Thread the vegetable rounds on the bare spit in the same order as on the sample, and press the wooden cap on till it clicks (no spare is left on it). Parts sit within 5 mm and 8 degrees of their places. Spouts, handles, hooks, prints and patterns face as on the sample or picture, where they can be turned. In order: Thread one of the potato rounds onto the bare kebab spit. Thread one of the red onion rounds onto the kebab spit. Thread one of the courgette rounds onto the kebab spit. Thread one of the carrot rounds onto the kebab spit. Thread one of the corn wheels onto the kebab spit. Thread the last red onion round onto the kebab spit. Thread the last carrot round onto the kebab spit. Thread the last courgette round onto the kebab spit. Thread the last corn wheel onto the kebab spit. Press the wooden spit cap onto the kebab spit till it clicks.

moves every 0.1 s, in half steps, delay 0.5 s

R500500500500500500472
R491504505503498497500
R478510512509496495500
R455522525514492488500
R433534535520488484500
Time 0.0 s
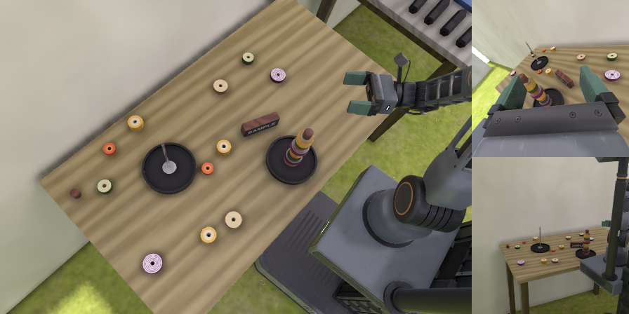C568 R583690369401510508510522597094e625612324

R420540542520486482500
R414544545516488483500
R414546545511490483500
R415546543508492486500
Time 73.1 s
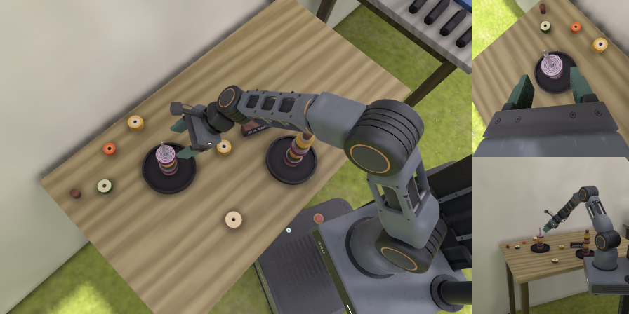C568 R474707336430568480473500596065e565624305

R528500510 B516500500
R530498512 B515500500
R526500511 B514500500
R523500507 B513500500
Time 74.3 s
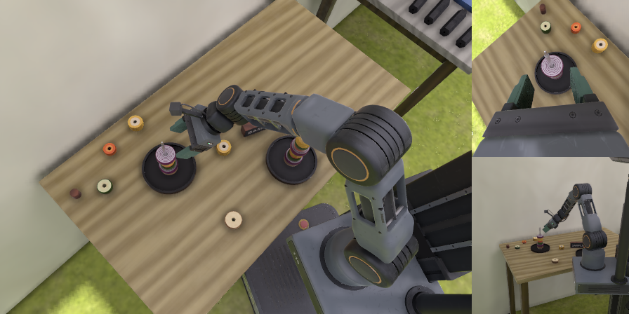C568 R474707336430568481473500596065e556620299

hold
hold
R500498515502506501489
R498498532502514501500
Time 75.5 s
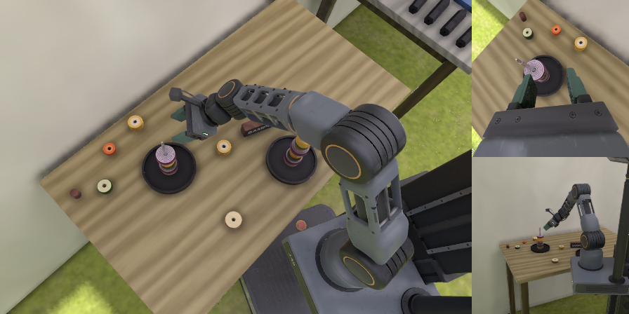C568 R471706349426568499496497600054e553621301

R424502510502536505500
R422504505503536503500
R423508498503536503500
R423514492504536506500
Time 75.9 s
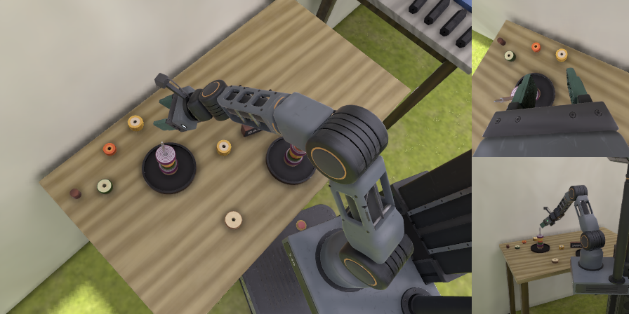C568 R459705357426565519522497598054e547625301

R428528481501536503500
R431542473500536500500
R440562467498532499500
R450576464498528499500
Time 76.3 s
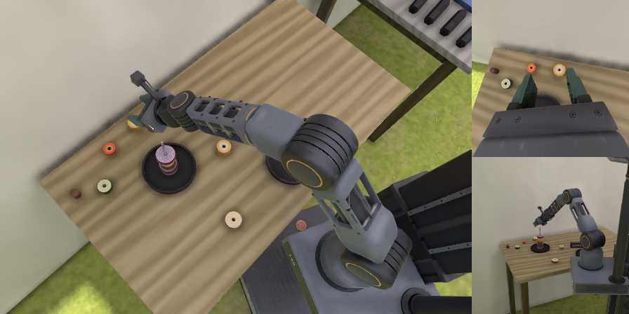C568 R443706358431562538546497589054e536631299

R460582466496524498500
R469580470496518498500
R479564478497512501500
R488542486499508502500
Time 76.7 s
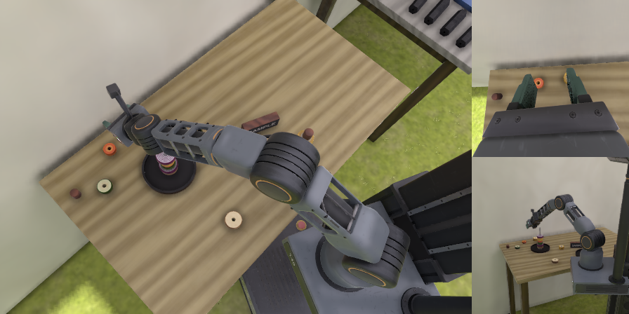C568 R430713354441561553565497576054e527639296

R495518491500504500500
hold
hold
hold
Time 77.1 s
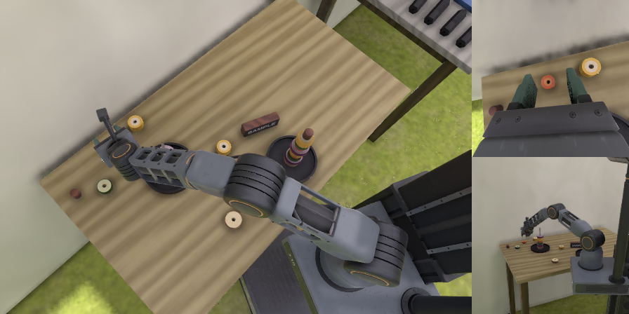C568 R422731347451563560577499564054e515657292

hold
R490522504
R481544509
R480554511
R484544513
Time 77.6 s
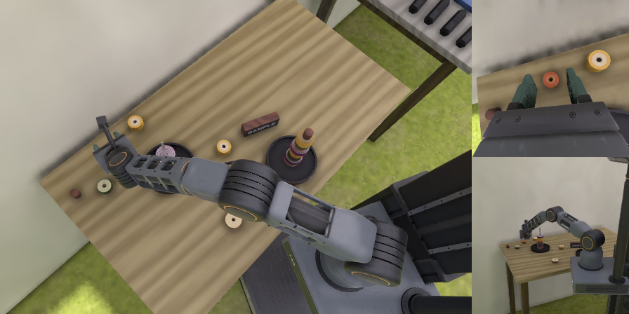C568 R421734346452563561578499562054e514660292

R492530510499500502500
R495520507
hold
hold
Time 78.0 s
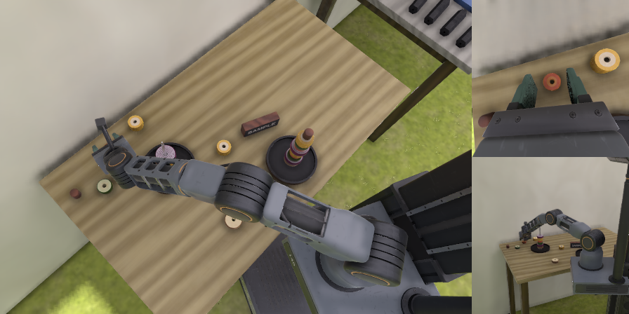C568 R418741348452563561578499562054e512668293

R498498499
R498500499500500500468
hold
hold
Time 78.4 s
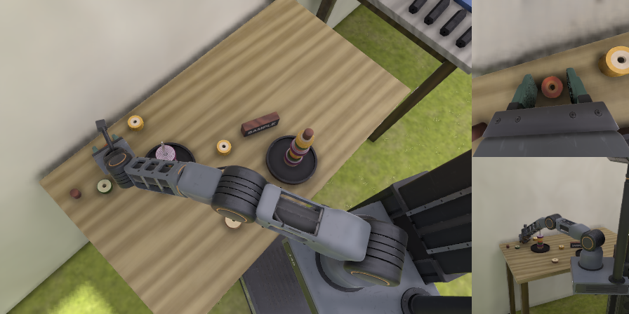C568 R417746349452563561578500562054e511674293

hold
hold
hold
hold
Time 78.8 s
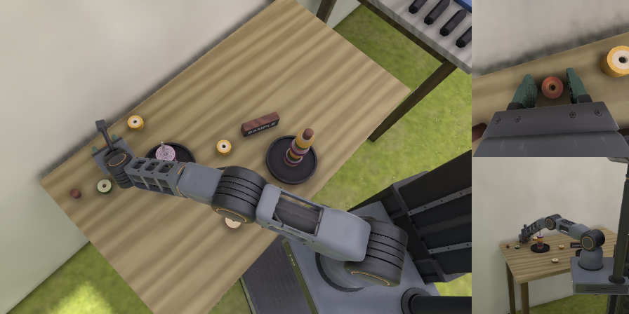C568 R417746349452563561578500562051e511674293

hold
R500482500
R503460499
R514432488499502497500
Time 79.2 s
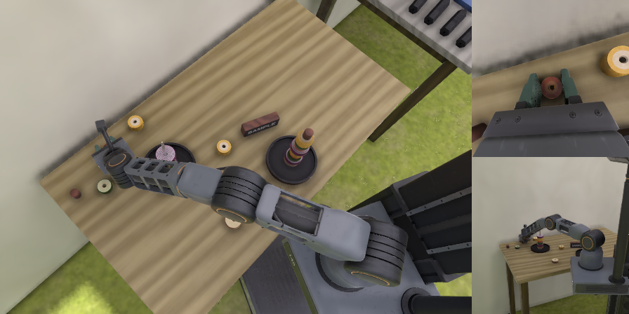C568 R417746349452563561578500562036e511674293

R527418477497504497500
R541414465497504497500
R552420459497506497500
R558426455497506497500
R561428452499506497500
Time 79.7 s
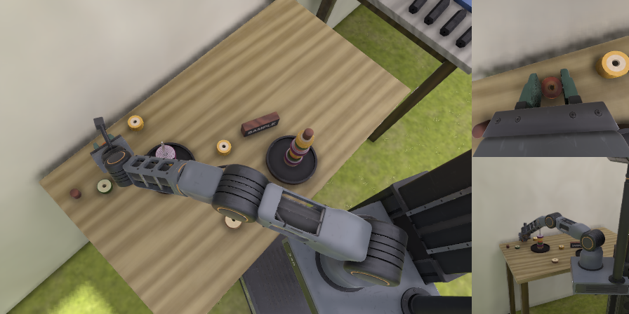C568 R418738349452563561578500562036e512667293

R565432453
R567434452500504500500
R570438456500506500500
R575440460500506500500
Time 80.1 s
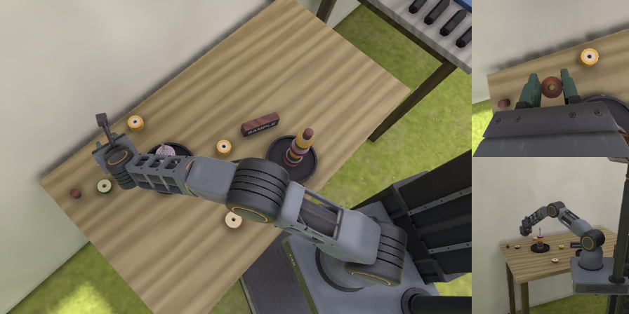C568 R427721340455565561580500560036e519645287

R579444466502506501500
R584448474502506501500
R589456489502508501500
R585468503502508501500
